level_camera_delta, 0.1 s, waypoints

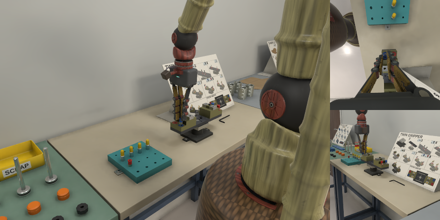R 64 370 855, -1 100 1, -68 -1 73, 11. Camera 504, 0 38 93, 100 -1 0

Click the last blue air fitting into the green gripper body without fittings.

R500507500500500499489
